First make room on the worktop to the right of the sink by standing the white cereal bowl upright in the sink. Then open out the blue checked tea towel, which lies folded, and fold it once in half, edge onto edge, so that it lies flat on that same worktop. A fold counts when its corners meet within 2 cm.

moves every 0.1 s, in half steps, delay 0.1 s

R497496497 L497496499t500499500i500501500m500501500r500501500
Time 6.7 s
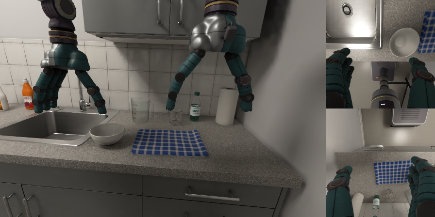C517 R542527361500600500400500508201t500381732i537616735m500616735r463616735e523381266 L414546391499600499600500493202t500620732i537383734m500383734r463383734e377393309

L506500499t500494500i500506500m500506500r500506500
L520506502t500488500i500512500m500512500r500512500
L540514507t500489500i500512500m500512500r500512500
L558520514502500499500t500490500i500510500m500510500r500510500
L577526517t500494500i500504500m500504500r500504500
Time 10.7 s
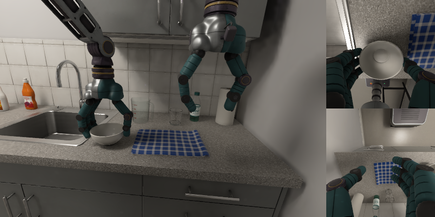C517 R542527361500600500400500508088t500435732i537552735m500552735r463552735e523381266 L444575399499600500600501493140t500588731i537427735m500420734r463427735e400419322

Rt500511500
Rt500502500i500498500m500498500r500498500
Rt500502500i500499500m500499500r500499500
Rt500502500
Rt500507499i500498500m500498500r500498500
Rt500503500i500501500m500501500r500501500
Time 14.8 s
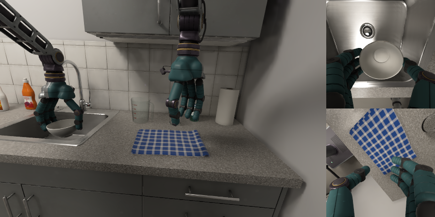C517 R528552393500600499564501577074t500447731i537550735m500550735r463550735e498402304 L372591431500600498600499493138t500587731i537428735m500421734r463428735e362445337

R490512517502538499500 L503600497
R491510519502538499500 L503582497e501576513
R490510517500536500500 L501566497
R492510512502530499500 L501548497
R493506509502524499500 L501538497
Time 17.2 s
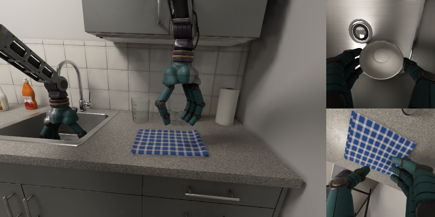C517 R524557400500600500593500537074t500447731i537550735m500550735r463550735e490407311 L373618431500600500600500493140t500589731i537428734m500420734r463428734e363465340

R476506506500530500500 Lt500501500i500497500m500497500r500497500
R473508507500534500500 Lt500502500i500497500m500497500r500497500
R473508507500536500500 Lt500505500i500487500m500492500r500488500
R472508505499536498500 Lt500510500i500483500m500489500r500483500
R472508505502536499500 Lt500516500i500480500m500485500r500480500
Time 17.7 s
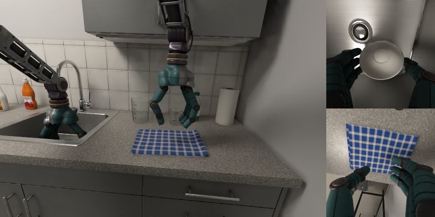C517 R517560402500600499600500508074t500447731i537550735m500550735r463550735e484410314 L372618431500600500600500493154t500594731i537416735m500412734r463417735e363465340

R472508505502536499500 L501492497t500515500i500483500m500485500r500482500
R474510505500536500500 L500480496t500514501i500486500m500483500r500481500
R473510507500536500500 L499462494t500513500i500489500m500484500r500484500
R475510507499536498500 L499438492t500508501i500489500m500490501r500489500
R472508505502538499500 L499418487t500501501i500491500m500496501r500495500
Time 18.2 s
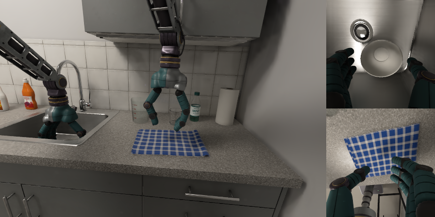C517 R511563404500600499597500476074t500447731i537550735m500550735r463550735e477413317 L372612430500600500600500493200t500615732i537393735m500387734r463389735e362458339

R474508505502538499500 L500400485t500501500
R475508507502536499500 L499388483t500500499m500501500
R473510507500536500500 L499380483t500501500
R473512507500536500500 L501380482t500501500
R475510507502536499500 L521388482
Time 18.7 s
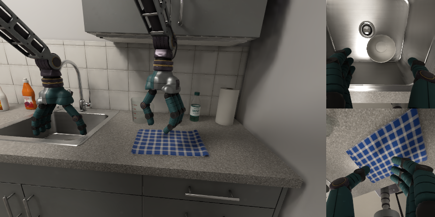C517 R504566406500600499583500445074t500447731i537550735m500550735r463550735e469417319 L372585427500600502600500494199t500615732i537387735m500388735r463387735e361433333

R474508505501536497500 L543400484496496502500
R474508505502536499500 L578434489494490502500
R475510507500536500500 L602470494495486504500e568516506
R475512508500536500500 L622498496495486504500
R475510508500536500500 L623506498497486503500
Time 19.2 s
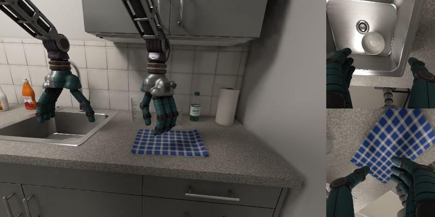C517 R497570408500600499561499421074t500447731i537550735m500550735r463550735e462421321 L391572425498600500600502502200t500616732i537387735m500387735r463387735e372426330

R475508507502536499500 L621504498499486503500
R472506505502536499500 L618504495502486504500
R472508505499536498500 L618504495502486504500
R474510505499536498500 L618506495501488502500
R473510507502534499500 L616506496501488502500
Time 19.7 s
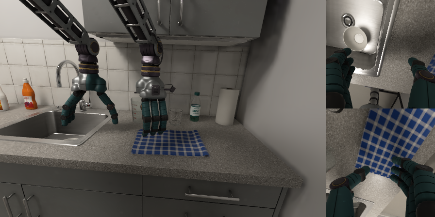C517 R491573410500600499532499405074t500447731i537550735m500550735r463550735e454425323 L421574424495600498599505516200t500616732i537387735m500388735r463387735e394434331

R474510505502534499500 L610506497501488502500
R478506505500530500500 L596502496501488502500
R482504503500524500500 L579502497502490499500
R486502502500516500500 L558502497502494499500
R487500501500510500500 L536500498
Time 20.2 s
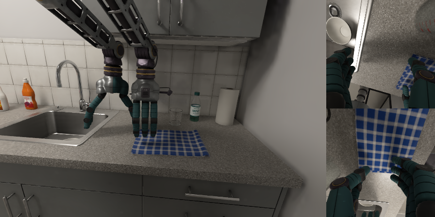C517 R486575412500600499508499400074t500447731i537550735m500550735r463550735e449429323 L444575424493600497596508525200t500616732i537387735m500388735r463387735e409447329

L518498497
R497498499500502500500 L503496497501500497500
L497496497
hold
hold
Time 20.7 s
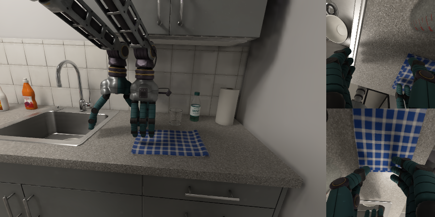C517 R485576412500600499505499400074t500447731i537550735m500550735r463550735e449429324 L447576424493600498596507526200t500616732i537387735m500388735r463387735e410448329

R498496496
hold
L496494495
L495492493
hold
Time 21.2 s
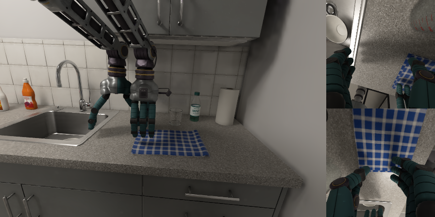C517 R485576412500600499505499400074t500447731i537550735m500550735r463550735e449429324 L446575424493600498596507526200t500616732i537387735m500388735r463387735e410447329

hold
hold
R500508500 L500508500
R500520500e496534510 L502518504
R500528500e497540514 L501528502
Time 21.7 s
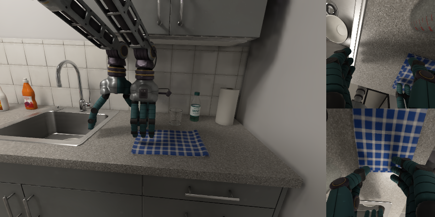C517 R486578412500600499505499400074t500447731i537550735m500550735r463550735e449431324 L446577424493600498596507526200t500616732i537387735m500388735r463387735e410449330

R498524501e500532511 L501528502
R499516498e503524507 L498524496
R498512496e503522507 L498518496
Re505518507 L498510494
R499498498
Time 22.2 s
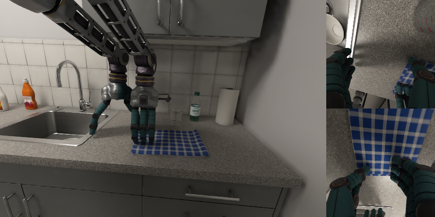C517 R486583413500600499505499400074t500447731i537550735m500550735r463550735e449435326 L447583425494600498596506526200t500616732i537387735m500388735r463387735e411454330

Lt500499500
hold
hold
R499502498 L496504495
R499508498t500500501 L496508495
Lt500499501
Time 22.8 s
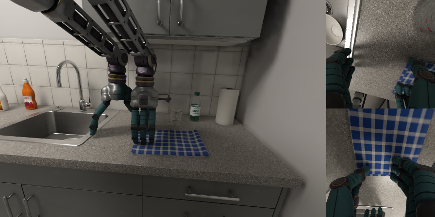C517 R486583413500600499505499400074t500447731i537550735m500550735r463550734e449435326 L447583425495600498597505526200t500616731i537387735m500388735r463387735e410453331

Rr500501500 Lt500498501
hold
hold
R499506494t500505500i500495500m500495500r500496500
R499504492499500498500
R499504492m500495500r500496500
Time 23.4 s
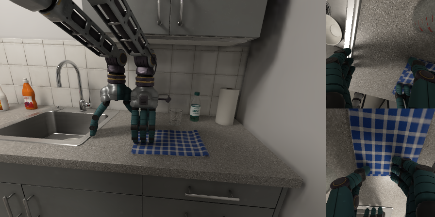C517 R486583412500600499505499400072t500448732i537549735m500549735r463549734e449435326 L447584425496600499597504525200t500616732i537387735m500388735r463387735e409453331

R499504492t500506500i500495500m500495500r500496500
R500504489t500501500i500495500m500495500r500496501 Lt500498501
R500504489i500495500m500495500r500496501 L496504495
R500504489i500495500m500495500r500496500
R500504489i500495500m500495500r500495500
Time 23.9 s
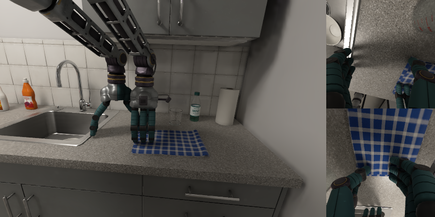C517 R486583411500600499505499400065t500449732i537542734m500542735r463543735e448434325 L447584425496600499597504525200t500616732i537387735m500388735r463387735e409453331

R500504489i500495500m500495500r500495500
R500504489t500501499i500495500m500495500 Lt500497501
R500504489i500495500m500495500r500496500
R500504489i500495500m500495500r500496500
R500504489t500501500i500495500m500495500r500496501
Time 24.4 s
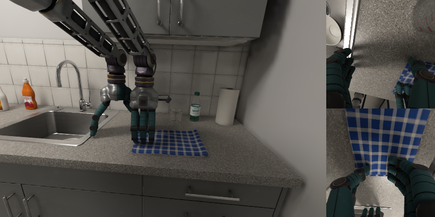C517 R486583410500600499505499400061t500446732i537536735m500535735r463537734e448432325 L447584425496600499597504525200t500616732i537387735m500388735r463387735e409453331

R500504489t500501500i500495500m500495500r500496501
R500504489t500501500i500495500m500495500r500496501 Lt500497501
R500504489t500501500i500495500m500495500r500495500
R500504489t500501500i500495500m500495500r500495500
R500504489t500501500i500495500m500495500r500495500
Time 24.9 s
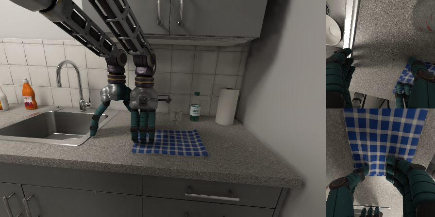C517 R486583408500600499506499400058t500442732i537529735m500529735r463531734e448431324 L447584425496600499597504525200t500616732i537387735m500388735r463387735e409453331

R500504489t500501499i500495500m500495500r500496500
R500504489t500501499i500495500m500495500r500496500 Lt500496501
R500504489t500501499i500495500m500495500r500496500
R500504489t500501500i500495500m500495500r500496501
R500504489t500501500i500495500m500495500r500497501
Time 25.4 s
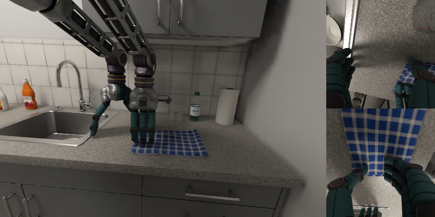C517 R486583407500600499506499400056t500438732i537523735m500522735r463524734e447430324 L447584425496600499597504525200t500616732i537387735m500388735r463387735e409453331

R500504489t500501500i500495500m500495500r500496501
R500504489t500501500i500495500m500495500r500496500
R500504489t500501500i500495500m500495500r500495500
R500504489t500501500i500495500m500495500r500496500 Lt500496502
R500504489t500500499i500494500m500495500r500496501
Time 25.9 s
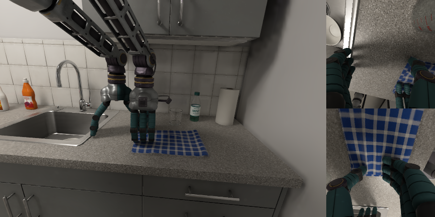C517 R486583406500600499506499400053t500434732i537516735m500516735r463517734e447429323 L447584425496600498597504525200t500616731i537387735m500388735r463387735e409453331

R500506489i500494500m500495500r500496501
R500506489t500500499i500494500m500494500r500496501
R501506491i500494500m500495500r500496500
R501508491i500494500m500495500r500496500
Rr500496501
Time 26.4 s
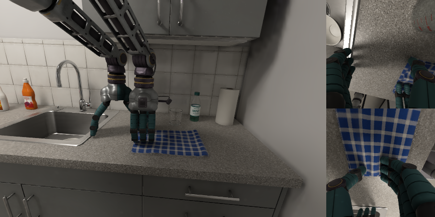C517 R486583404500600499505499400047t500433731i537508735m500508735r463510734e447428323 L447584425496600499597504525200t500616732i537387735m500388735r463387735e410453331

R499508494m500498500r500497501
R499508494r500502501
R499508492t500510500i500496499m500497499r500499499
Rt500518499i500493497m500493497r500496498
R499506494t500525498i500490496m500491496r500493497
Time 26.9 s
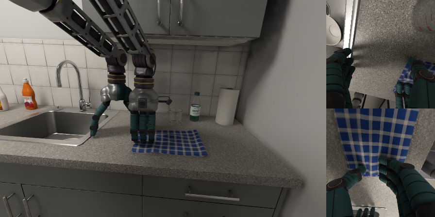C517 R486583403500600499505499400042t500433731i537503734m500503734r463505733e447427323 L447584425496600498597504525200t500616732i537387735m500388735r463387735e409453331

Rt500523497i500492496m500492496r500493497
Rt500521497m500495498r500493498
Rt500519496r500494499
Rt500519497
Rr500498500
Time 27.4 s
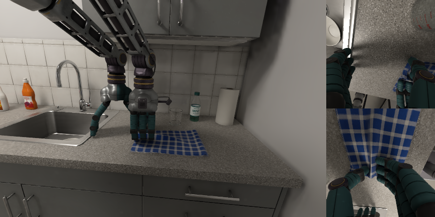C517 R486584404500600501505501400021t500445731i537494730m500494730r463496730e447427322 L448584424497600498597503523200t500615732i537387735m500388735r463387735e409452331

hold
Rt500517497 Lt500496501
hold
hold
L490502502501490508500
hold
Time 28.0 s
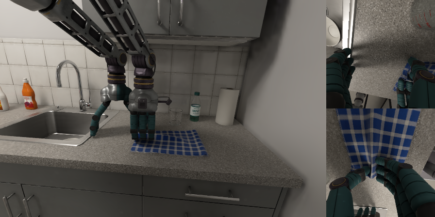C517 R486584404500600501505501400018t500448731i537494730m500494730r463495730e447427322 L448584424497600498598503522199t500615732i537387735m500388735r463387735e409452331

hold
Lt500497501
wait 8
R501504487498500501500t500514497i500505501m500505501r500505501
R503504486502500499500t500508499i500525505m500525505r500525505
R503502486t500501500i500546505m500546505r500545505
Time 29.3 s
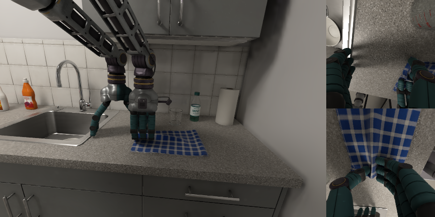C517 R486584404500600502505502400020t500448731i537497730m500497730r463497730e447426322 L448584424497600498598503522199t500615732i537387735m500388735r463387735e409452331

Rt500497501i500550503m500550503r500550503
R498502496i500542501m500542501r500544502
R499504498i500531499m500531499r500534500 Lt500498502
R500504500i500521499m500522499r500526500
R500504500500500500500i500515500m500515500r500520501
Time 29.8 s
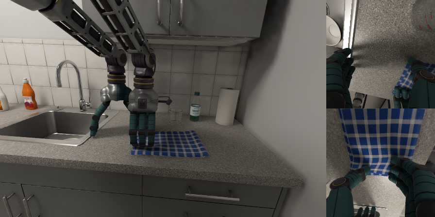C517 R486583404500600502505502400076t500448731i537552733m500552733r463550733e447426322 L448584425497600499597503523199t500615732i537387735m500388735r463387735e409452331

R500502500t500501500i500509501m500508501r500510501 Lt500498501
R502502499t500508499i500497502m500493501r500496502 L494504501t500498500
R500502500t500515497i500490501m500486500r500488501
R501502502t500521495i500487500m500483499r500485500
R501504506t500516496i500490499m500487499r500488499 Lt500499500
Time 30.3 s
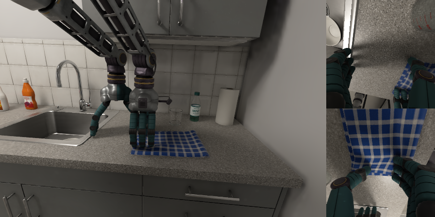C517 R486583405499600502505502400068t500456730i537550734m500553734r463551734e448427323 L448584425497600499597504524199t500615732i537387735m500388735r463387735e409453331

R501502506t500508499i500493500m500491500r500491500
R499500507t500485504i500502502m500501502r500503502
R499500507t500479504i500509502m500507502r500509502
R499502507i500510502m500509502r500511502 Lt500497501
R498504505t500490501i500509501m500507501r500510502
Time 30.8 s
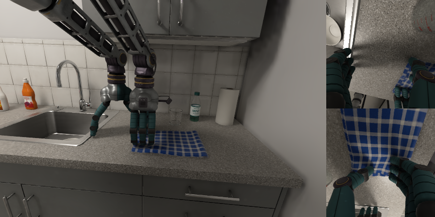C517 R486583407500600502505502400066t500453731i537547734m500548735r463546734e448429323 L447584425496600499597504525200t500616732i537387735m500388735r463387735e409453331

R500504504i500507501m500505501r500508502
R500504504m500503500r500507501
R500506504
R500506504 Lt500496501
R500504504i500501500m500499499r500503501
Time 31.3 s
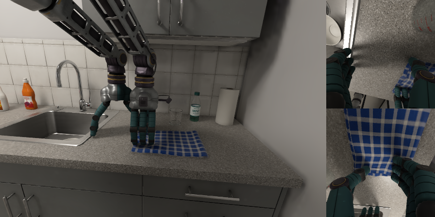C517 R486583409500600501505501400079t500447731i537554735m500554735r463553735e448431324 L447584425496600499597504525200t500616732i537387735m500388735r463387735e410453331

R498504505m500497499r500501501
R499504507i500498500m500496500r500500501
R499504507r500498501 Lt500496502
R499504507i500497500m500497500r500497500
R498504510i500497500m500497500r500495500
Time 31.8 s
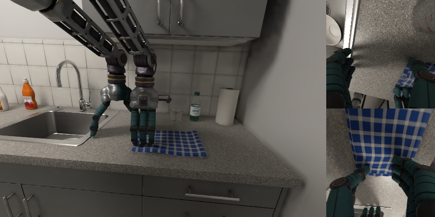C517 R486583410499600500505500400076t500447731i537553735m500552735r463556735e449432325 L447584425496600499597504525200t500616731i537387735m500388735r463387735e410453331

R498506510i500497500r500495500
R497504508t500499501i500497500m500497500r500495500 L494502496
Ri500497500r500495500 L492494497
L492484497t500496502
R498504501m500499499r500496500 L492472497
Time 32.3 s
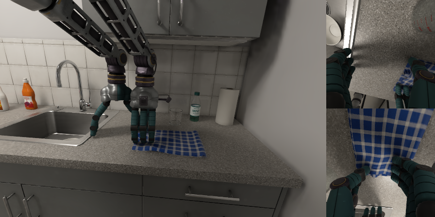C517 R486583412500600501505501400074t500447732i537550735m500549735r463551735e449433325 L447583425496600499597504526199t500615732i537387735m500388735r463387735e410452331

L497464497
Ri500499499m500500499 L497464497t500502499
Rm500501500 L496474495
Rr500499500 L497486497
Rm500502501 Lt500502499
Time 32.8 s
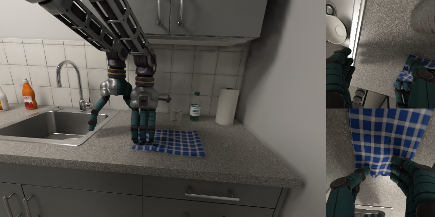C517 R486583412500600501505501400074t500447732i537549734m500549734r463549734e449433325 L446577425494600498596506526198t500614733i537387735m500388735r463387735e410449330

hold
Ri500500501r500500501
L498496496
Ri500500501
Rt500500499i500501500
Rr500501500
